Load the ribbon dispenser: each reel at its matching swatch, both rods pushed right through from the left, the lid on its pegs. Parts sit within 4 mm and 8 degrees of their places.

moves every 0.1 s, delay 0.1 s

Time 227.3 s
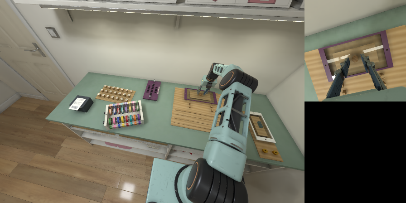C551 R608675416504599516598500480044e581572328

R500503500501500500460
R500500500500500500460
hold
hold
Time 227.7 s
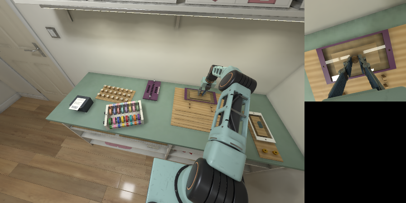C551 R608677417504598517598500480023e581572328

hold
hold
hold
R499500500
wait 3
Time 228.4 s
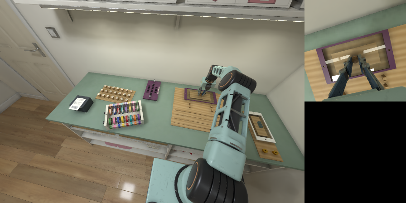C551 R608677417504598517598500480022e581572328

R500486500
R499472499
R494458498
R486455495500499500500e498463489
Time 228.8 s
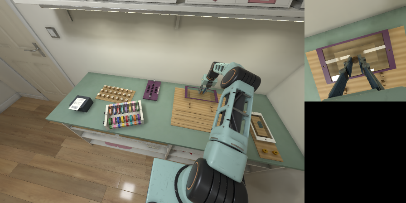C551 R606666416504598517598500480022e580564326

R472463491500498500500e494460489
R459477486499497501500e486461489
R450490484499497501500e482466492
R449496483499497500500
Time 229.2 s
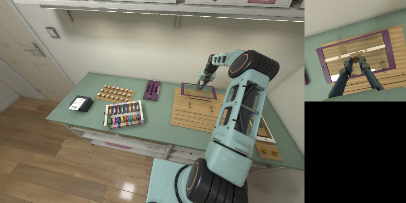C551 R590655410503598517599500483022e575547321

R449499483500496500500
R450499483500496501500
R450499483499496501500
R450500483499496501500
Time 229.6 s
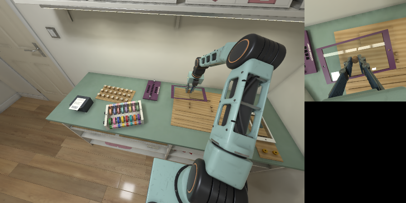C551 R568655403502598518599500489022e565536318

R449500483499496500500
R449499483500496500500
R449499483500496501500
R451499483499496501500
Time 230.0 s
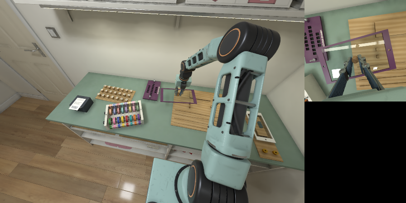C551 R545656395501598518600500495022e555530317

R449499483499496500500
R449499483500496500500
R449499482500495501500
R449500482499495501500
